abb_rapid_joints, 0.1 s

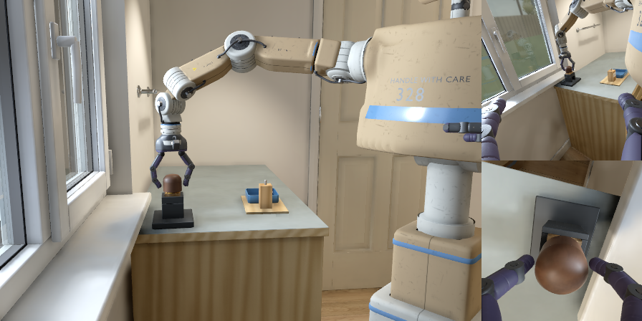R joints -67 121 15 55 -45 38 122, 334 -669 123, 0 -1 -100, 89 -46 0, 64, tips 0 -40 146, 0 40 146. L joints 3 37 8 136 -66 22 136, 270 106 322, 11 -99 -7, -98 -10 -18, 126, tips 0 75 146, 0 -74 147. Torso joints 539. Base. Camera 1037 348 389, -69 -71 -16, -72 70 0
T_ROB_R: MoveAbsJ [-67.2,121.3,15.4,54.8,-45.5,38.3,121.7], vmax, fine, tool0;
T_ROB_R: g_MoveTo 63.6;
T_ROB_R: Set_thumb [0.0,-40.3,145.6];
T_ROB_R: Set_index [0.0,39.9,146.3];
T_ROB_L: MoveAbsJ [2.5,37.0,7.7,136.0,-65.5,22.1,136.4], vmax, fine, tool0;
T_ROB_L: g_MoveTo 126.1;
T_ROB_L: Set_thumb [0.0,74.6,146.0];
T_ROB_L: Set_index [0.0,-74.1,146.5];
Set_torso [538.6];
Set_base [0.0,0.0,0.0];

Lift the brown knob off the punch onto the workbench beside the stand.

T_ROB_R: MoveAbsJ [-67.2,120.8,16.2,54.7,-46.1,38.0,147.6], vmax, fine, tool0;
T_ROB_R: g_MoveTo 63.3;
T_ROB_R: Set_thumb [0.0,-40.2,145.6];
T_ROB_R: Set_index [0.0,39.6,146.3];
Set_base [0.2,0.0,0.0];
